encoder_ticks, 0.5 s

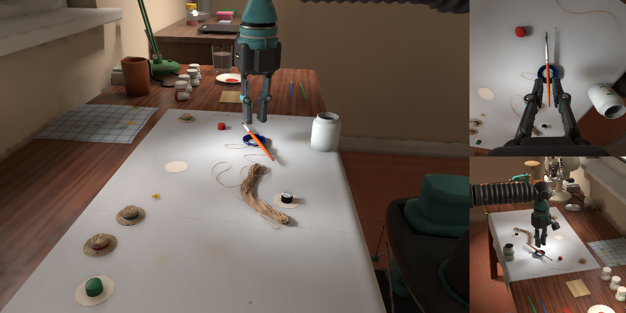R joints 91 14 77 0 89 -115, 54 -526 60, 0 0 -100, -41 91 0, 16. Torso joints 155. Camera 669 -488 302, -87 -11 -48, -13 99 1
3079,2210,2919,2048,3063,739,16,155

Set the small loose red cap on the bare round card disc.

3124,2307,2784,2049,3101,736,30,155
